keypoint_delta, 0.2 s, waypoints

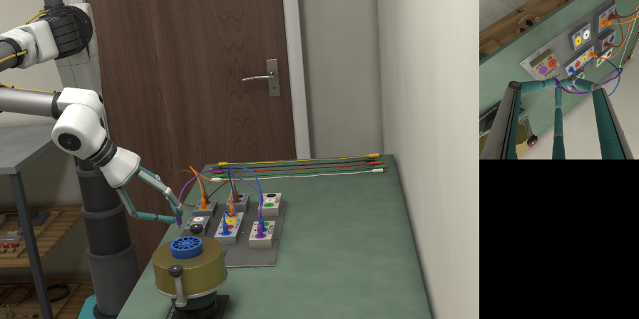R -201 547 1330, 57 79 23, 73 -61 30, 9, tips 0 -15 199, 9 3 198, -8 3 198. Base. Camera 664, -3 31 95, 99 11 0

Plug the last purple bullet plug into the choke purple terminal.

R490536493513489505498499500i489498496m512498496 B500500500
